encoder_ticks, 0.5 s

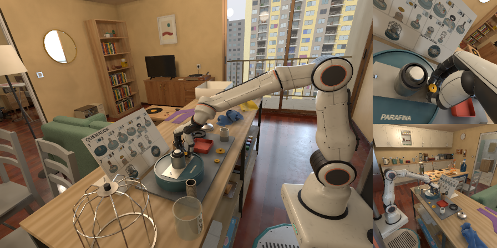R joints 8 6 108 -38 41 33, 645 -126 915, 0 -1 -100, 83 -56 0, 20, tips 21 44 177, 34 86 178, 8 85 178, -14 57 93, -30 55 84. Torso joints 367. Camera 455 656 1426, 20 -89 -40, -98 -18 -8
2142,2116,3272,1613,2516,2426,20,21,44,177,34,86,178,8,85,178,-14,57,93,-30,55,84,367

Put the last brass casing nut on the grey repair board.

2177,2107,3284,1776,2452,2196,4,22,54,174,33,81,176,8,82,176,-14,58,85,-29,57,77,367
